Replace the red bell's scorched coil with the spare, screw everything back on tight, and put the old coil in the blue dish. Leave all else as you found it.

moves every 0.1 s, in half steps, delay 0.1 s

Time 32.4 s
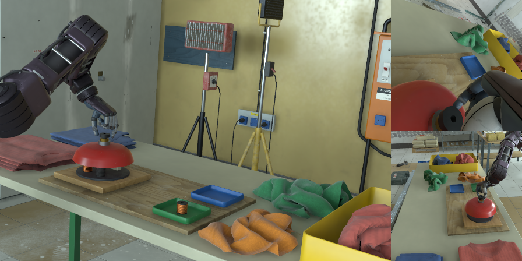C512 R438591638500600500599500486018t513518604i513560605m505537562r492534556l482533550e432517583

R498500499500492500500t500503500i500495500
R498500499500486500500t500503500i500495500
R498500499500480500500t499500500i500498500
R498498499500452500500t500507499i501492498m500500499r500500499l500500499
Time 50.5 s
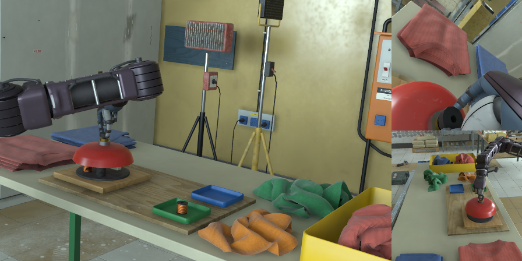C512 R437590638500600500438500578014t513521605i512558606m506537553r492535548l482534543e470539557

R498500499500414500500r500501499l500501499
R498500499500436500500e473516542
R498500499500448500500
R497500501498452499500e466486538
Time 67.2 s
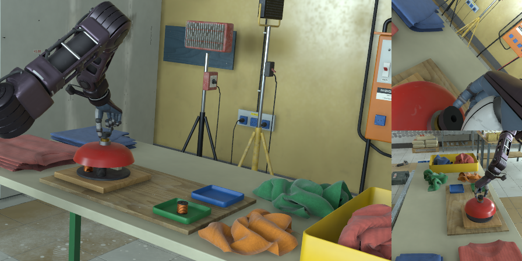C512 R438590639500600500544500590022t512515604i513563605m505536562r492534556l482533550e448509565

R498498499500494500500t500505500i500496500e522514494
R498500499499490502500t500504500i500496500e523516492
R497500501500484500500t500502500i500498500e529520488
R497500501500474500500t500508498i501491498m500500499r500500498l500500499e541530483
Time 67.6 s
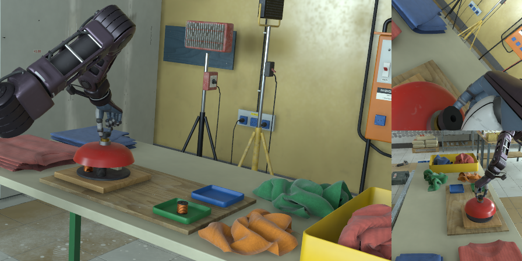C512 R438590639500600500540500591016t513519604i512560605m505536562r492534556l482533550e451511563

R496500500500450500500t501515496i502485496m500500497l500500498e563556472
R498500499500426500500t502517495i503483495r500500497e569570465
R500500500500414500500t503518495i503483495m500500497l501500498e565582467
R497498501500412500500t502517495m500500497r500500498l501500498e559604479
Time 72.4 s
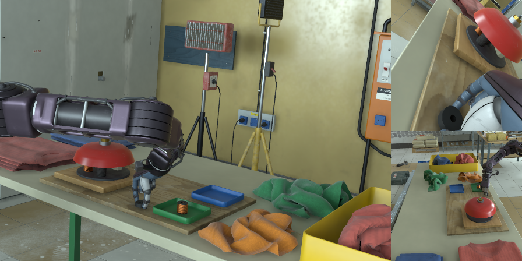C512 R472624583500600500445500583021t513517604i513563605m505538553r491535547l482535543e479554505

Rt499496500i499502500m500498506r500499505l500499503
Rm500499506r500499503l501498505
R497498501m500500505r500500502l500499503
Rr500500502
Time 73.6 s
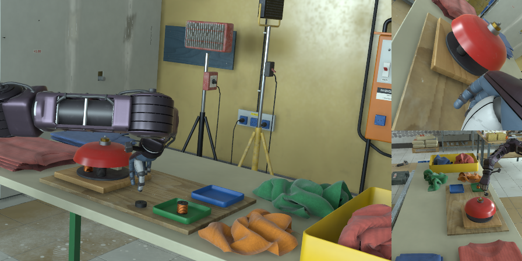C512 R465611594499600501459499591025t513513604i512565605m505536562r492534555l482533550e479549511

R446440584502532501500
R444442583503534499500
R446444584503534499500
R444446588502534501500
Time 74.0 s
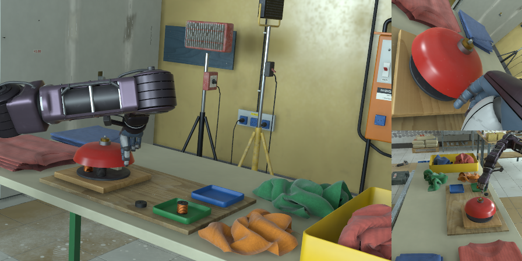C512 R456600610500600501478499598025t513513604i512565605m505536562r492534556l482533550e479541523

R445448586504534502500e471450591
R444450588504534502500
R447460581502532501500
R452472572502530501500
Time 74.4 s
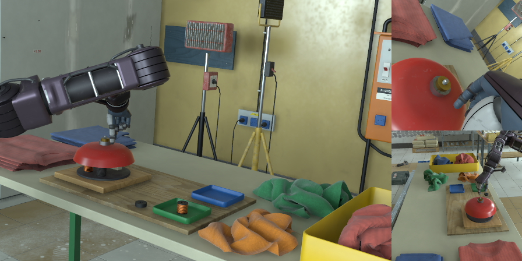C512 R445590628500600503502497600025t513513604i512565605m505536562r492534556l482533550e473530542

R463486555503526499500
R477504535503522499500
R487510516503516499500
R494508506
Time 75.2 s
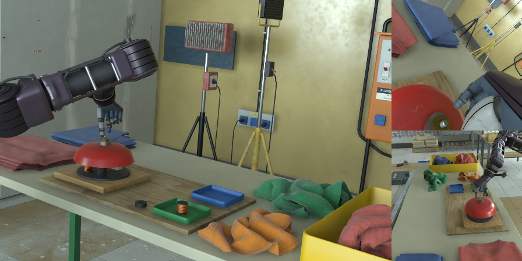C512 R438589639501600504521496598025t513513604i512565605m505536562r492534556l482533550e466528558

R495522497
R496524498t500505500e500506504
R498518499t500504500i500496500
R497510501t500504500i500496500
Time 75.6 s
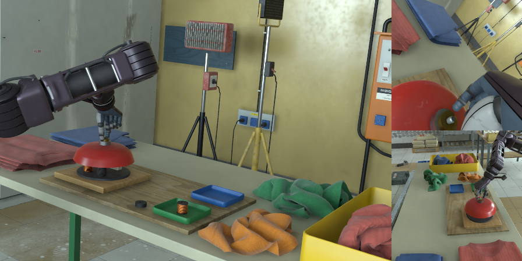C512 R438593639501600504521496598017t513518604i512560605m506536562r492534556l482533550e466529559

Rt500504500i500496500
Rt500504500i500496500
R498498499t500504500i500495500
Rt500505500
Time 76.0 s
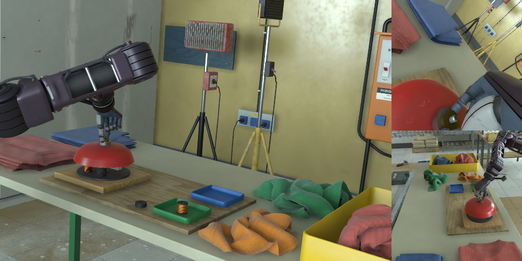C512 R438594639501600504521496598013t513521605i512556605m506536562r492534556l482533550e466530559

Rt500502500i500498500
Rt500506498i501494498m500500499r500500499l500500499
Rt501510497i502490497m500500497r500500497l500500498
Rt501513496i502488496l501500498
Rt501512497m500500497l501500498
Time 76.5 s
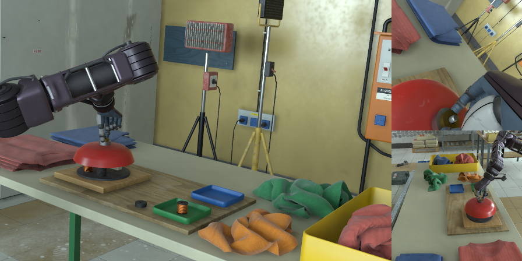C512 R438594639501600504521496598011t513523604i513555605m506536560r492534554l482533549e466529559

R498498499i502488496m500500497r500500498l501500498
R498488499r500500498
R497476501m500500497r500500498l500500498
R496466500
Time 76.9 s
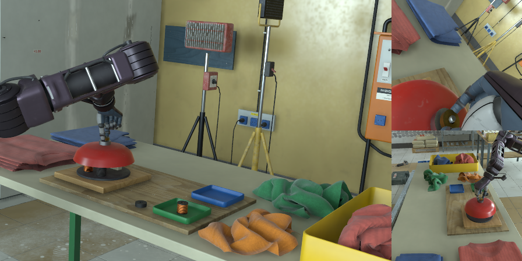C512 R438592639500600504521496598010t513523604i513554605m506537557r492534551l483533547e466528558

R497466496i501489497m500500497r500500498l500500498
R506478485500502500500
R517496468500504500500
R531512446500506500500m500501499r500501498l500501499
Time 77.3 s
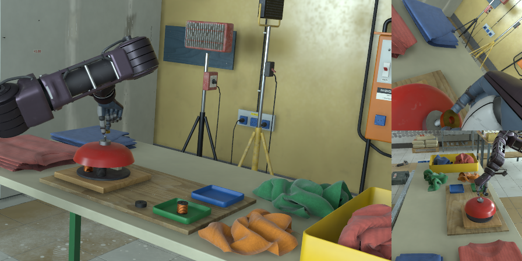C512 R439587637501600504522496597010t513523604i513555605m506537554r492533550l482533545e466526556

R542524427500508500500e533512434
R547532416500510500500e536518421
R549538413498510499500e536530417
R552542412498510499500r500501499l500501499e533538409
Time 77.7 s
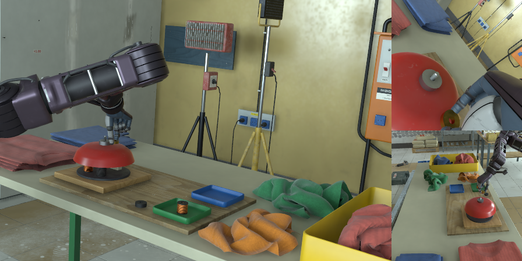C512 R448593622501600504528496596011t513523604i513555605m506537553r492534548l482534544e473529543

R552544412500510500500e531556401
R551544414500510500500
R551548414498510499500e516564395
R548550415498510499500r499501499e504564400
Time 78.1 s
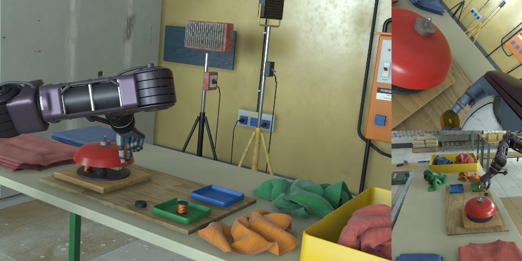C512 R459602604501600504535496594011t513523604i513555605m506537553r492535547l482535543e479539523

R549552417498510499500e494558401
R542552430500508500500e488550412
R534552441500508500500e485542435
R523542462498508499500e491526461
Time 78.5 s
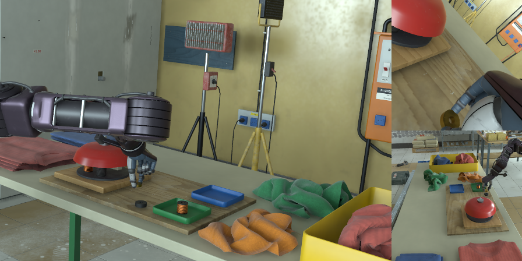C512 R469613587501600504541496591011t513523604i513554605m506537553r491536547l482535543e478552503

R511534479498506499500
R503520495
R498508499500502500500
hold
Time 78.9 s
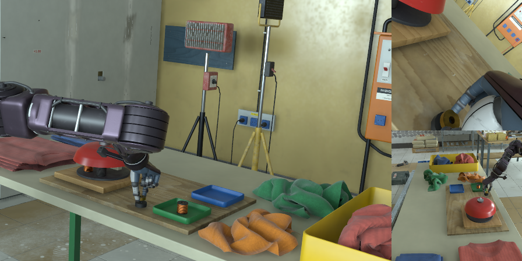C512 R472619583502600503544496590011t513523604i513554605m506537553r491536547l482535543e477555498

hold
R500498500
hold
R499500502
R499504502
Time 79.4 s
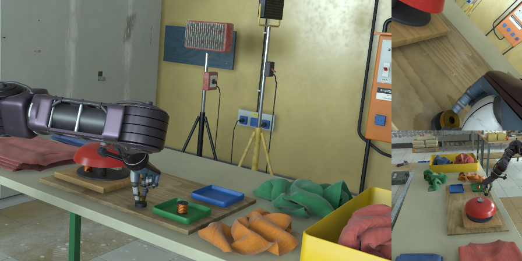C512 R472619583501600503544496590011t513523604i513554605m506537553r491536547l482535543e477555498

R500508500
R498508499501500498500
R498506499
hold
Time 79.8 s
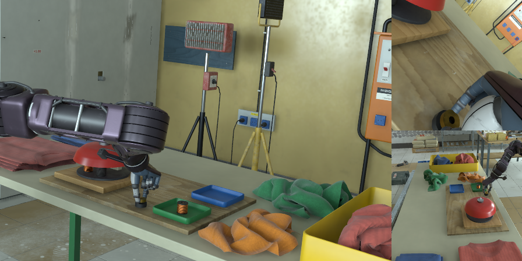C512 R472620583502600504544496590011t513523604i513554605m506537553r491536547l482535543e477556498

R499500502
hold
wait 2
Rt501509498i501491498
Rt500503499i500497499
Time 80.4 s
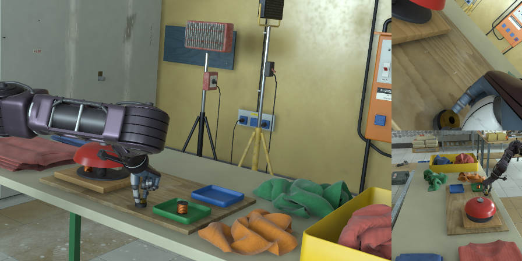C512 R472621583502600504544496590011t513523604i513555605m506537553r491536547l482535543e477556498

Rt500499500i500501500
Rt500497500i500503500
Rt500495500i500505500
Rt500493500i500508500m500499504r500499503l500500501
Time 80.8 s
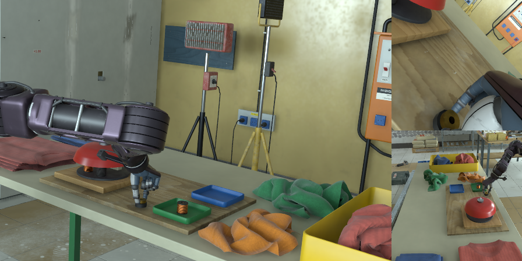C512 R472621583502600504544496590014t513521604i512557605m506537553r491536547l482535543e477556498

Rt500495500i500506500m500500505l500499504
Ri500503500m500500505r500498506
Rm500500505r500499503l500499502
R497498501m500500504l500500501
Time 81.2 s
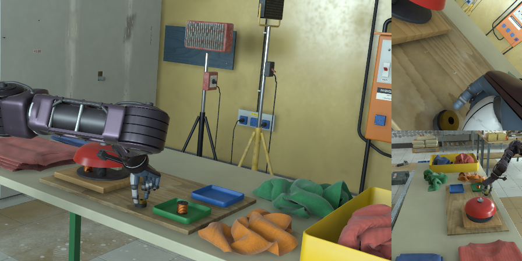C512 R472621583502600504544496590023t513515604i512563605m506537558r491534551l481534547e477556498

R497496501r500500502l500500501
R498486499m499500502r500499502
R498476499r500499502l501500501
R498460499r500500502l501500501
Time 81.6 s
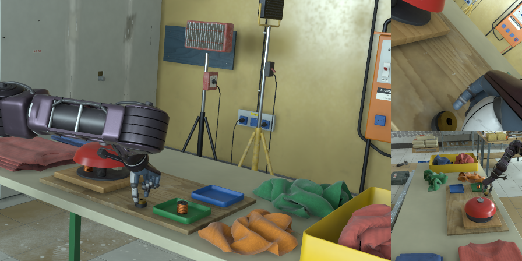C512 R472619583502600504544496590023t513515604i512563605m505537562r491533554l481534548e477556498

R499450502l501500501
R497454501l500500501
R497464501l500500501
R499480502
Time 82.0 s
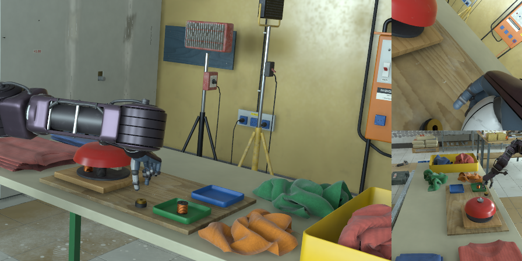C512 R472610583502600504544496590023t513515604i513563605m505537562r491533555l482534549e476554496

hold
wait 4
Ri500501500
Rt500494501i501508501m500501510
Rt500485501i503516501m499512529
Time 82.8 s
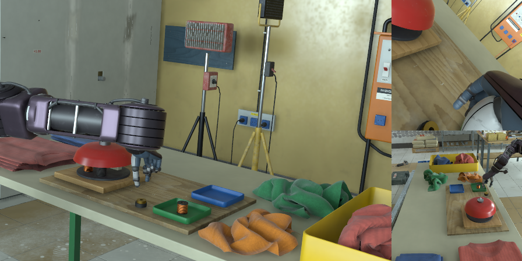C512 R472608583502600504544496590023t513515604i513564605m505537562r491534555l482534549e476554495

Rt500478500i503519500m499531540
Rt500480498i505518498m500549532
Ri505511498m501541515
Rm502526502
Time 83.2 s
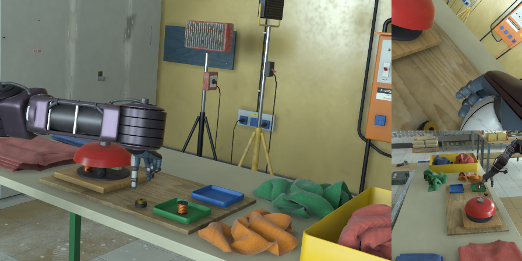C512 R472608583502600504544496590075t512493604i517586605m504573606r491534555l482534549e476554495

Rm501510499
hold
R494494506t500511501i500488501m500488500l501499501
R489486517498502499500m500488500
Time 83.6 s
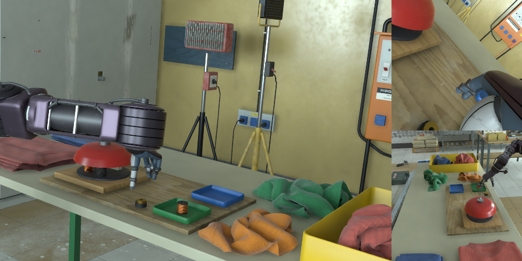C512 R472608583502600504544496590081t512490603i520589604m505589605r491534555l482534549e476554495

R477478533498504499500t500515501i500488500m500488500
R464472553499506502500t500506500i500498500m500498500e517468570
R455468571499506502500t500506500i500498500m500497500l500500499e516460597
R449466582497506501500t500504500i500495500m500495500l500501500e512456609
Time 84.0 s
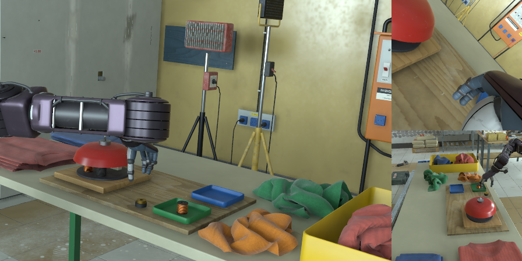C512 R467604591502600503547497588060t513504605i520576606m505577605r491533555l482533550e479548509

R445466586497506501500i500496500m500495500l500501500e503460617
R445468586500506500500i500496500m500496500l500500501e491462613
R445468586500508500500t500505500i500499500l500499500e483466611
R444468588500508500500t500499500i500501500m500499500e472464610
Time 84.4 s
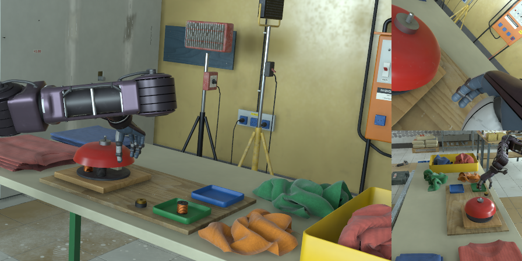C512 R457598607501600501550498586052t513507605i520572606m505572605r491534555l482533550e479542528

R444470588499506502500t500504500i500498500m500497500l500500499e462458604
R445472586499506502500t500499500i500499500m500499500l501500500e451454599
R447474581500506500500e451464587
R452480572500506500500t500498500m500501500e450468575
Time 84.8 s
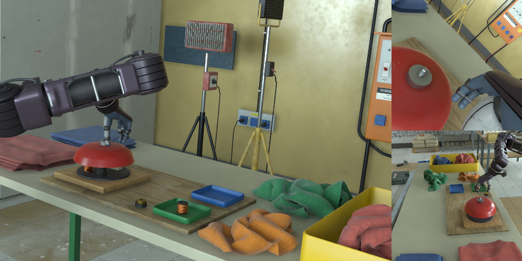C512 R445591627501600500556500583048t513510605i520570605m505570605r491533555l482533550e469531555

R462488557500506500500e454472559
R474494540500506500500e467484541
R482498525e480496524
hold
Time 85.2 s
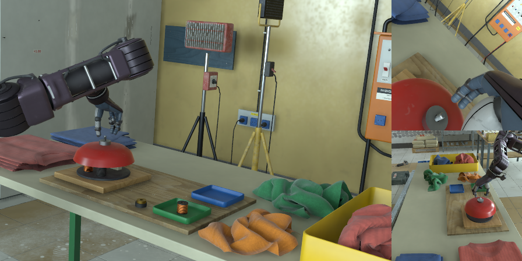C512 R439589637500600499559500581050t512508605i520570605m505570605r491533555l482533550e462528564

R497500501
hold
hold
R498518499t500504500i500495500m500495500
